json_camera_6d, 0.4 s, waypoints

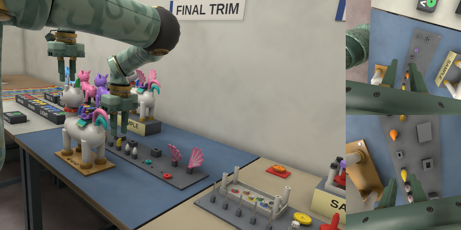R -174 51 855, -8 96 26, 68 -13 72, 28. L -371 -131 928, -7 97 25, 68 -14 72, 25. Base. Camera 355, 8 -96 -25
{"right": {"position": [-0.174, 0.051, 0.855], "rotation": [-0.732, -0.234, 0.639, 0.676, -0.134, 0.725], "gripper": 0.028}, "left": {"position": [-0.371, -0.131, 0.928], "rotation": [-0.734, -0.223, 0.642, 0.675, -0.137, 0.725], "gripper": 0.025}, "base": [0.000, 0.000, 0.000]}

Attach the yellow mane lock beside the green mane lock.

{"right": {"position": [-0.174, 0.052, 0.855], "rotation": [-0.733, -0.234, 0.639, 0.675, -0.134, 0.725], "gripper": 0.028}, "left": {"position": [-0.413, -0.120, 1.006], "rotation": [-0.734, -0.228, 0.640, 0.675, -0.134, 0.726], "gripper": 0.025}, "base": [0.000, 0.000, 0.000]}
